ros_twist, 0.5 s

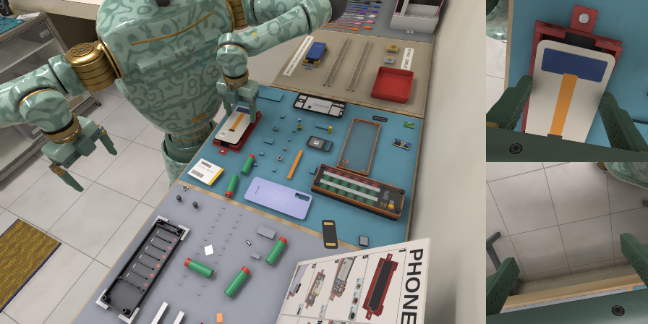R 342 -359 100, 0 1 -100, -50 87 1, 110. L 357 64 36, 1 0 -100, 87 49 1, 72. Base. Camera 926 -267 610, -56 31 -77, 57 81 -9

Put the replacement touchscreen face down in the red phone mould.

right_twist: {linear: {x: 0.000, y: 0.000, z: 0.000}, angular: {x: 0.00, y: 0.00, z: 0.00}}
right_gripper: {position: 0.110}
left_twist: {linear: {x: -0.001, y: 0.003, z: -0.031}, angular: {x: -0.02, y: 0.00, z: 0.00}}
left_gripper: {position: 0.068}
cmd_vel: {linear: {x: 0.000, y: 0.000}, angular: {z: 0.000}}
